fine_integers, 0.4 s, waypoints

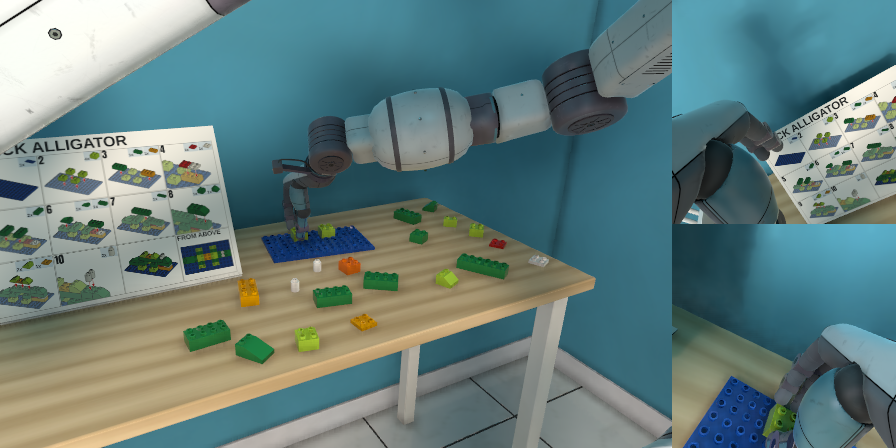R 783 -33 775, 9 2 -100, 97 -23 8, 30, tips 21 33 153, 29 83 155, 6 84 154. L 636 451 1134, 0 0 -100, -100 0 0, 119, tips 21 14 152, 30 -130 154, 6 -130 154. Base. Camera -151 461 1199, 78 -50 -37, -53 -85 1
78275,-3314,77506,24248,19289,1209,3001,2083,3290,15251,2950,8308,15493,584,8355,15441,63639,45072,113371,-22208,22203,-30,11900,2140,1351,15194,2994,-12960,15360,581,-13012,15448,0,0,0

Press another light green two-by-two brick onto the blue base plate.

77975,-3994,80030,24404,19070,1211,4825,2079,2349,15343,2935,9279,15491,583,9222,15441,63668,45072,113275,-22215,22209,-18,11900,2136,1350,15194,2995,-12959,15360,581,-13010,15448,3,-13,0
